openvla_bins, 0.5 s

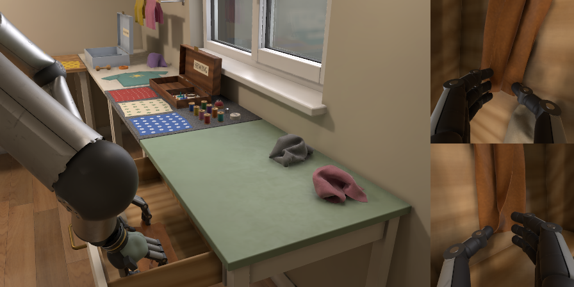R -156 310 958, 40 64 65, 82 -57 6, 30, tips 0 -24 145, 23 23 146, 0 23 146, -23 23 146. L -227 234 1148, 52 75 40, -75 63 -21, 30, tips 0 25 145, 23 -23 147, 0 -23 147, -23 -23 147. Base. Camera 1327, -1 -92 -39

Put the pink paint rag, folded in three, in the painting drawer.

120 118 120 128 128 128 83 128 124 128 128 132 128 128 132 128 128 132 128 119 118 120 128 128 128 77 128 130 128 128 124 128 128 125 128 128 124 128 128 128 128
